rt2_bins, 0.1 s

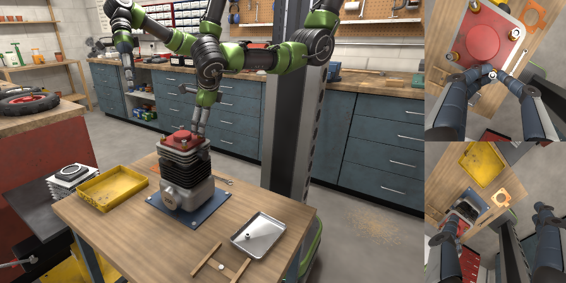R 535 -335 385, 0 0 -100, -59 -81 0, 126, tips 0 -75 146, 12 74 147, -12 74 147. L 506 -62 255, 10 -22 -97, -92 -40 0, 6, tips 0 10 146, 12 -13 147, -12 -13 147. Base. Camera 1027 395 549, -70 -56 -44, -61 79 -4

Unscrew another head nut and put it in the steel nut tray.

0 128 128 128 128 128 128 0 128 128 128 128 128 128 128 128 128 128 127 128 132 131 168 255 128 124 126 128 131 127 128 131 127 128 128 128
